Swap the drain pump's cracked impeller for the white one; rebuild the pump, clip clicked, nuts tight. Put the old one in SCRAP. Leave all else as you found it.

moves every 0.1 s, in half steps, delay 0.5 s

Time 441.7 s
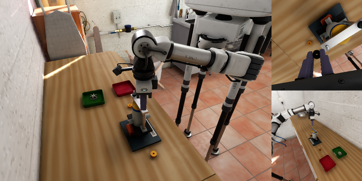C537 R505604360500600500499500600016e591570375

R497614477
R500612491
R501606498
R500588500
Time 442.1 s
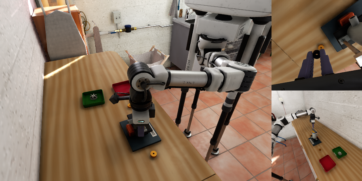C537 R503622345500600500499500600016e587579373

R500570500
R499546502
R501532503
R500516500
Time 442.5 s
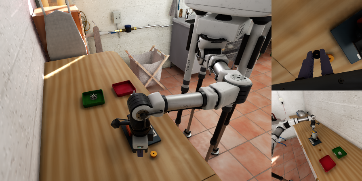C537 R502645341500600499499501600016e587591371

hold
hold
R500504500500500500517
hold
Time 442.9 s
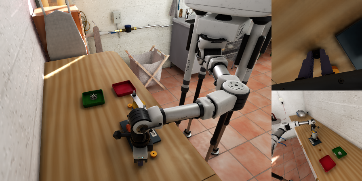C537 R502658341500600499499501600016e588598370

hold
hold
hold
hold
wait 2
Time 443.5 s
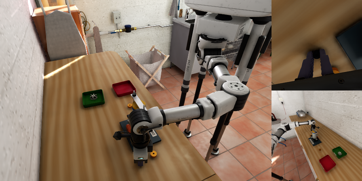C537 R502658341500600499499501600016e588599370

R500480500
R500454500500504500500
R499420497500514500500
R501398498500524500500
R498384499500528500500
R500382500500528500500
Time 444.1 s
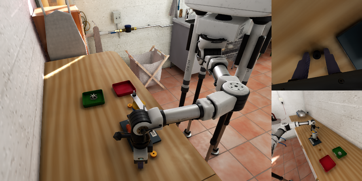C537 R502659341500600499499501600033e588599370

R500382500501528498500
R501384503501528498500
R497388518500526500500e484452513
R495394537500526500500
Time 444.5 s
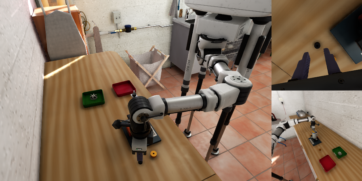C537 R502642341500600499510501599033e588592371

R493416567500526500500
R489440591500528500500
R488466608500528500500
R488482614501526498500
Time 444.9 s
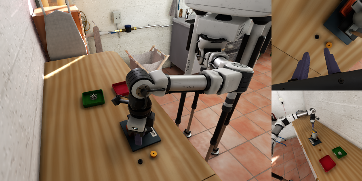C537 R502618342500600499529501596033e585580373

R489490617501526498500
R487494616503526499500
R489498606502524501500
R491504592502520501500
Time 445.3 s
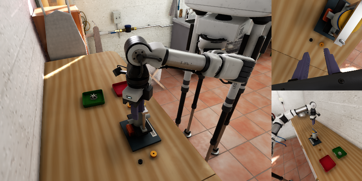C537 R501603356499600499547501588033e585572375

R494512565500516500500
R495516541503510499500
R497514518503506499500
hold
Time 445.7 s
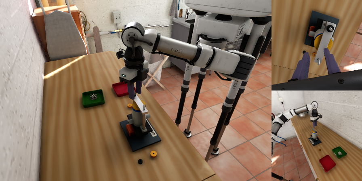C537 R498601379500600499562501578033e584570376

hold
hold
R501516498
R503534499
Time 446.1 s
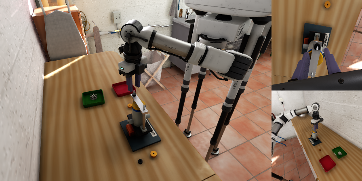C537 R497603391500600499570500572033e582570376

R503542499
R500538500
R500524500
hold
hold
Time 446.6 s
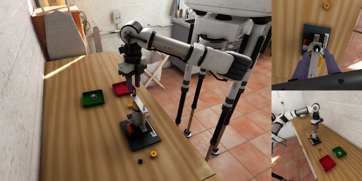C537 R497604392500600500570500571033e582571376

R500498500500500500467
hold
hold
hold
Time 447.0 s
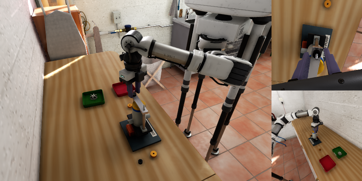C537 R497611391500600500570500571033e583575375

hold
hold
hold
hold
R500482500
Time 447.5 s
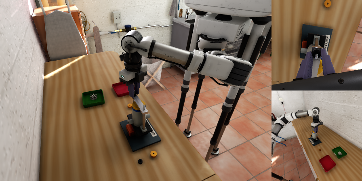C537 R497611391500600500570500571016e583575375

R500460500
R500442500
R501442503
R505462519
R511492540
R517526566
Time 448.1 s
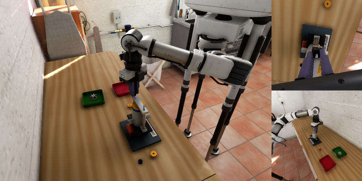C537 R497609391500600500570500571016e583574375

R523552582
R525572587
R524584580
R519596567e494540489
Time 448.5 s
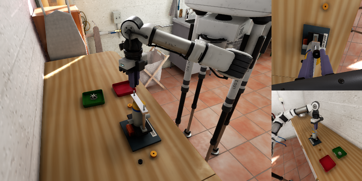C537 R498600394500600500570500571016e582569377

R515606552e493552486
R508612532
R504616515
R502614505
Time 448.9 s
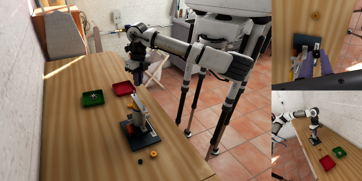C537 R502611410500600499570501571016e583571376

R504608502
R502590501
R500570500
R500548500
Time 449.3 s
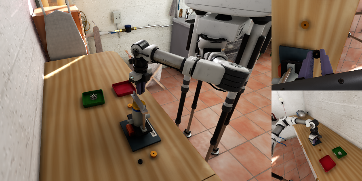C537 R504632419500600499570500571016e582580373

R500534500
R500516500
R500506500
hold
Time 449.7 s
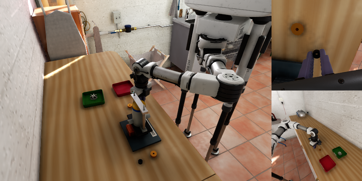C537 R505653419500600499570500571016e581590372

hold
R500504500500500500517
hold
hold
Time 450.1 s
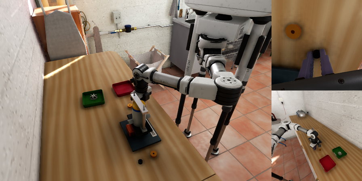C537 R505658419500600499570501571016e581594371

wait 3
R500498500
hold
hold
R500480500
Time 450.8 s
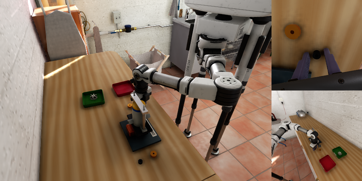C537 R505659419500600499570500571033e581594371

R500458500
R500430500500506500500
R498410499500512500507
R498394499500514500500
R499390497500514500500
R499390497500514500500e500456509
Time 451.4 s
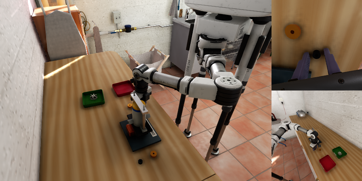C537 R505658419500600499570501571033e581593371

R500392496500514500500e498460510
R498396484501514498500
R497400466501514498500
R494414443500514500500
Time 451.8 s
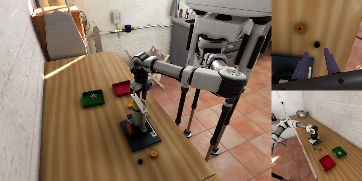C537 R504641419499600499575501567033e582585372

R494428423500514500500
R492448407498514499500e525464508
R492462398498514499500e523468508
R491478396498512499500e516488503
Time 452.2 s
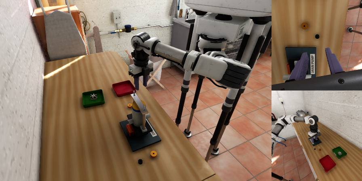C537 R505619418499600499581501559040e582576374

R491494400500512500500e506510496
R492518418500512500500
R495538441499510502500
R498544469497506501500
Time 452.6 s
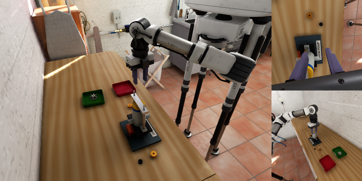C537 R503603404500600500586500550040e585570375

R499536487497504501500e512506497
R499520497e506494501
R500508500500502500500
hold
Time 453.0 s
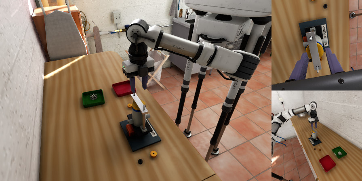C537 R502602384500600500590500543040e587570375

hold
hold
R502510501
R502520501
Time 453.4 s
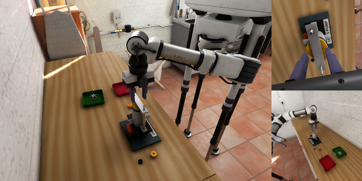C537 R502609380500600499592501540040e589572374

R500524500
R500520500
R500512500
hold
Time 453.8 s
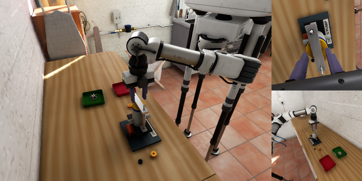C537 R502609380500600499592501539040e589573374

hold
R500500500500500500460
hold
hold
